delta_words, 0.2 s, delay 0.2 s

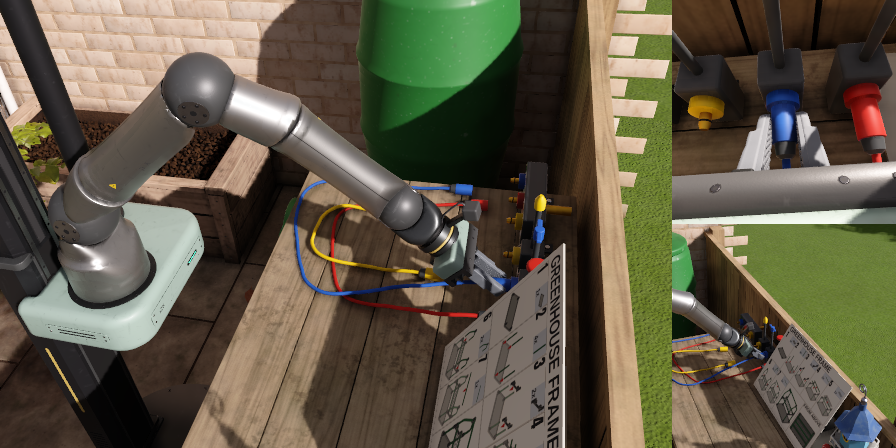R 210 834 775, 73 66 -18, -24 0 -97, 22. Base. Camera 1754, -5 66 75, 100 8 0

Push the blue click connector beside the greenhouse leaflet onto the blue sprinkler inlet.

R left 1 up 1 away 1 tipaway 0 open 18 B500500500
